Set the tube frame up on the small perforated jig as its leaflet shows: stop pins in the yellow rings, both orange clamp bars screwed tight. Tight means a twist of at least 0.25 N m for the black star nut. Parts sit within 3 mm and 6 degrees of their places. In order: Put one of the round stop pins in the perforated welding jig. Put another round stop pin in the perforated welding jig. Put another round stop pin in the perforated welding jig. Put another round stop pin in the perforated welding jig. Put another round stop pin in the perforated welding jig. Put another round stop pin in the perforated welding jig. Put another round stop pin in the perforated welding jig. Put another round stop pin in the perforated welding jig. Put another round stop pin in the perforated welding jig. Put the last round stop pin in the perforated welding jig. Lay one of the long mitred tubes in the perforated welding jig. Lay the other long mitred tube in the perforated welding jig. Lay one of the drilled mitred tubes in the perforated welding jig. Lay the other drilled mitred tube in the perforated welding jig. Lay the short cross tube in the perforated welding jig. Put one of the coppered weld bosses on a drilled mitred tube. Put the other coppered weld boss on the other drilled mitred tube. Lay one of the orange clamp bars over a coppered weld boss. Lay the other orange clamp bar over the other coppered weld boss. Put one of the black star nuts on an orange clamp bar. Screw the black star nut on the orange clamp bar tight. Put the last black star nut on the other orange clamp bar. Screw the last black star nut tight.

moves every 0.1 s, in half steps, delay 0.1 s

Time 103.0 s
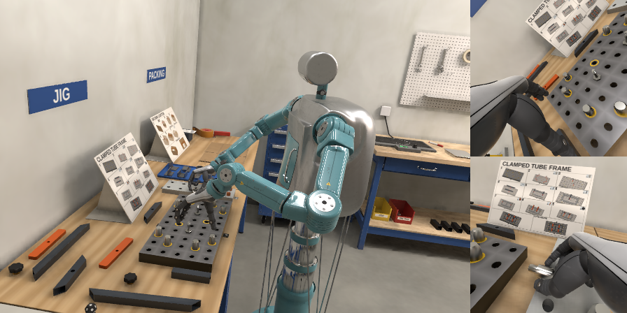C518 R467675649483581443402490515018t515524624i515570625m507544574e548601709 L483643509500600500596500472096t515512623i521394624m504394625e569604469

Ri500496500
Rt499503500i500496500
Rt499503500i500496500
Rt500501500i500498500
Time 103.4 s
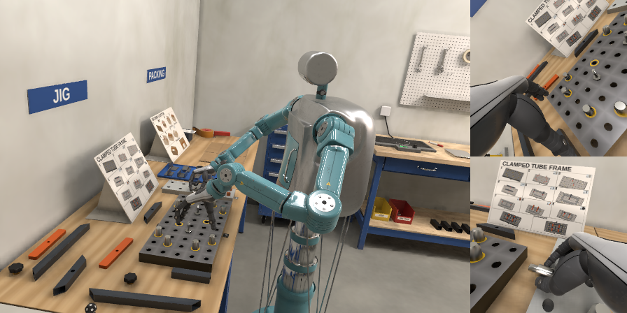C518 R467675649483581443402490515012t516528624i515566625m507544574e548601709 L483643509500600500596500472096t515512623i521394624m504394625e569604469

Rt500502499i500497499m500500499
Rt501506498i501493498m500500497
Rt501510497i502490497
Rt501509498m500500497
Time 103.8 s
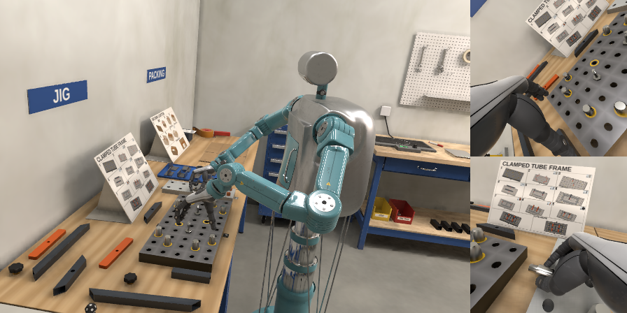C518 R467675649483581443402490515010t515529624i515564625m507544573e548601709 L483643509500600500596500472096t515512623i521394624m504394625e569604469

R498478501t501509498m500500497
R497448500m500500497e490454520
R499422496503498500500m500500497
R503408490504496499500m500500497
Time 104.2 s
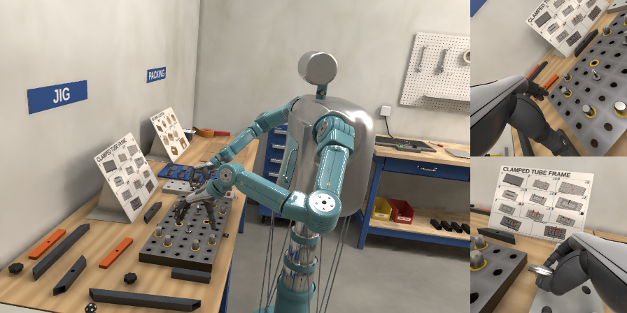C518 R466668649483581443402490515009t515530624i516563625m507544569e547597711 L483643509500600500596500472096t515512623i521394624m504394625e569604469

R505426476512490496500
R509456459521482495500m500500497
R511480447528478497500
R513494446530476498500m500500497
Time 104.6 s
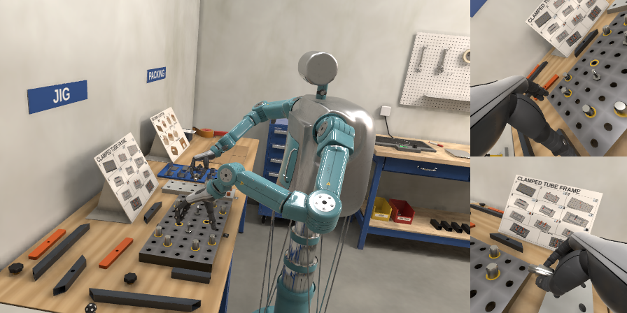C518 R468655643490587452401491504009t515530624i516563625m507544565e542584714 L483643509500600500596500472096t515512623i521394624m504394625e569604469

R515500445530476498500e447478467
R513500443532476499500
R513500443531476502500
R515502442530476503500
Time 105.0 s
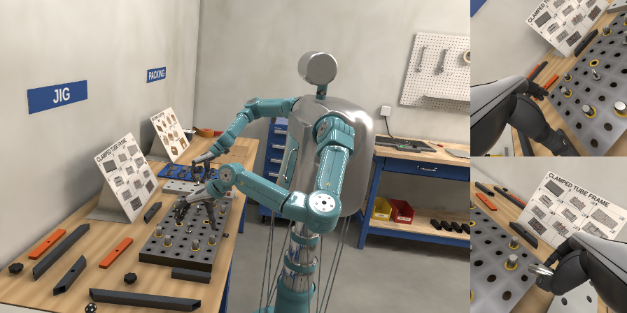C518 R471655632497596472401492485009t515530624i516563625m507544563e531579707 L483643509500600500596500472096t515512623i521394624m504394625e569604469

R515502442529476506500
R515500442529476506500
R515500442530476508500e453490442
R516502444529476509500e454488437
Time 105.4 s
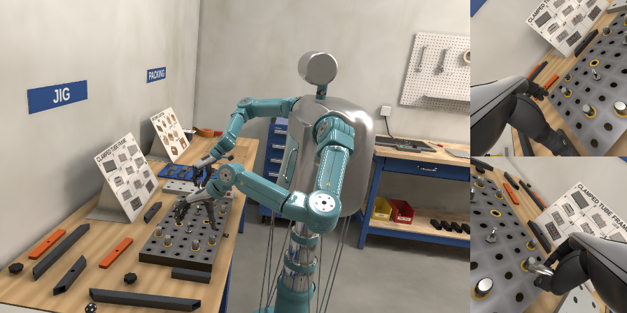C518 R474656620496600493406494466009t515530624i516563625m507544563e522579697 L483643509500600500596500472096t515512623i521394624m504394625e569604469

R516502444528474512500
R517504445528476512500
R517504445527476513500
R516502444525476514500
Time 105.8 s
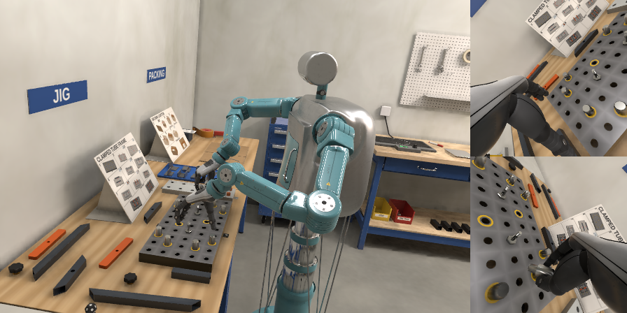C518 R478657609487598513414495449009t515530624i516563625m507544563e513577683 L483643509500600500596500472096t515512623i521394624m504394625e569604469

R519504444525474517500
R520504446525474517500e479500426
R518504447523476518500e482500424
R517504448524476520500
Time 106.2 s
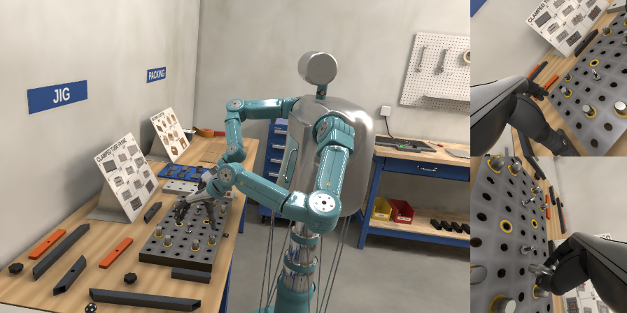C518 R481657598472592526426496433009t515530624i516563625m507544563e508578669 L483643509500600500596500472096t515512623i521394624m504394625e569604469

R518506447522476521500e496522436
R518506447520476520500e505540449
R520504449518474521500t502509498m500501499e511550460
R520506449518474524500e515554462
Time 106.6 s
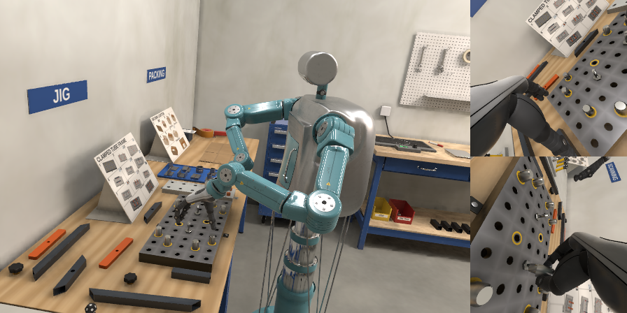C518 R484658587453582533440498420009t516530624i516563625m507544563e507582655 L483643509500600500596500472096t515512623i521394624m504394625e569604469

R520506449518474524500e519554464
R519506452516476525500e521554468
R517512455512478523500e522550472
R516518461511480522500e522546476
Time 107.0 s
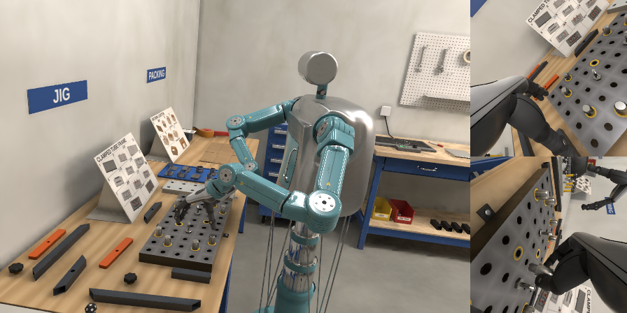C518 R487659577433567533455499411009t517530624i516563625m507545562e510594647 L483643509500600500596500472096t515512623i521394624m504394625e569604469

R510528473508486514500e523544488
R505538489e526546501
R500530500e517532507
hold
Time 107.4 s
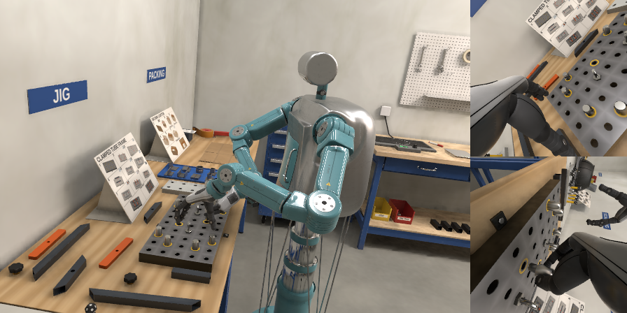C518 R489665572426560530463500407009t517530624i516563625m507545562e515604644 L483643509500600500596500472096t515512623i521394624m504394625e569604469

R500502500500498500500
hold
hold
R500502500503500500500
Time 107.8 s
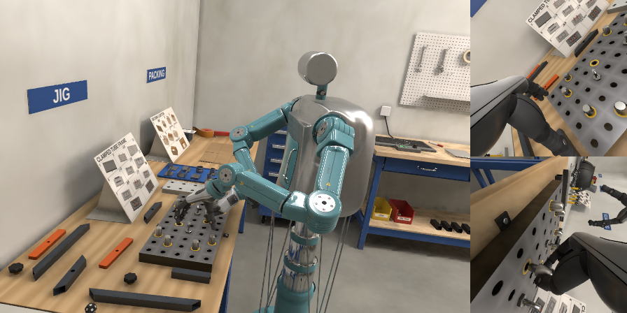C518 R489666572426560529463500407009t517530624i516563625m507545562e516605645 L483643509500600500596500472096t515512623i521394624m504394625e569604469

R500504500506500501500
R502506499504500502500
R503508500t499509498
R501510502
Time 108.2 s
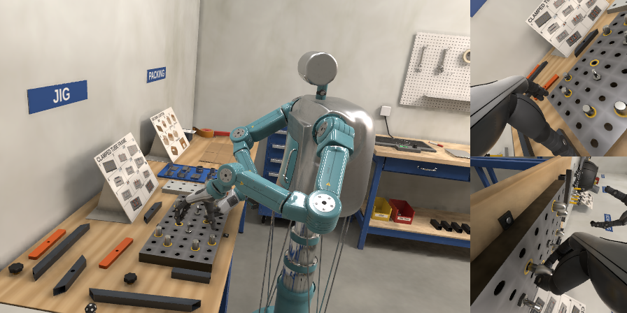C518 R489667572425558531463502407009t517530624i516563625m507545562e516606644 L483643509500600500596500472096t515512623i521394624m504394625e569604469

R500512500
R500512500
R500512500
R500512500
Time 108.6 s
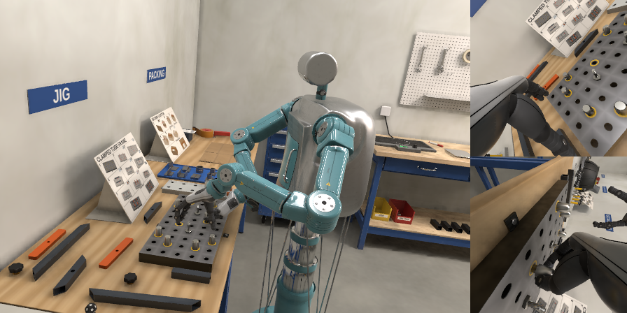C518 R489669572425558531463502407009t516530624i516563625m507545562e517607643 L483643509500600500596500472096t515512623i521394624m504394625e569604469

R502512499e510512500
R502508499e508510501
Re504504502
hold
